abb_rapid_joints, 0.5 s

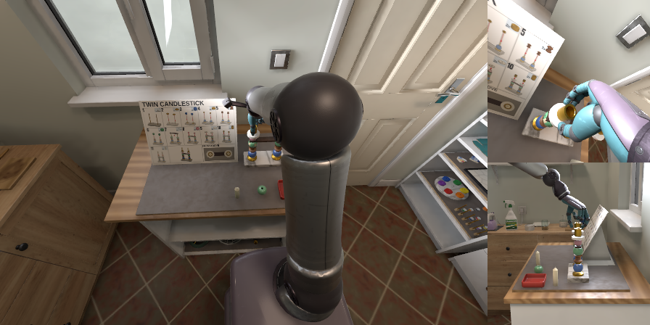R joints -22 24 -16 97 -11 26 29, 608 65 228, -1 1 -100, 98 -20 -1, 35, tips 15 21 124, 23 72 125, 6 72 126, -10 41 65, -22 39 59. Torso joints 704. Base. Head -4 52. Camera 17 149 753, 62 -4 -78, -7 -100 0
MoveAbsJ [-21.6,23.7,-16.0,97.0,-11.1,26.1,28.9], vmax, fine, tool0;
g_MoveTo 35.4;
Set_thumb [15.1,21.3,124.2];
Set_index [23.4,71.7,124.9];
Set_middle [5.8,71.8,125.7];
Set_ring [-9.6,40.8,65.5];
Set_little [-21.6,38.6,59.4];
Set_torso [704.1];
Set_base [0.0,0.0,0.0];
Set_head [-4.1,51.6];

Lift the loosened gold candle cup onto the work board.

MoveAbsJ [-43.6,41.6,-40.9,77.1,-11.9,65.5,88.8], vmax, fine, tool0;
g_MoveTo 35.0;
Set_thumb [15.3,20.6,124.3];
Set_index [23.3,71.7,124.9];
Set_middle [5.5,72.3,125.7];
Set_ring [-9.6,40.0,65.8];
Set_little [-21.3,38.7,59.0];
Set_base [-0.2,0.1,0.0];
